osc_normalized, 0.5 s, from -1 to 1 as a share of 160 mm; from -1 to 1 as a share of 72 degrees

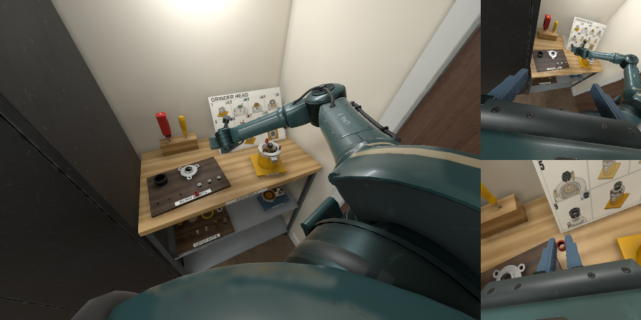R 616 -360 131, 68 -33 -65, -44 -90 0, 16. L 295 182 587, 54 -59 -60, -60 -77 21, 110. Base. Head -38 42. Camera 95 -52 572, 58 -46 -67, -62 -78 0

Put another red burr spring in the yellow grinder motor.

[-0.524, -0.464, 0.200, 0.000, -0.001, -0.111, 0.79, 0.000, 0.000, 0.000, 0.000, 0.000, 0.000, -1.00, 0.000, 0.000, 0.000, 0.000, 0.000]
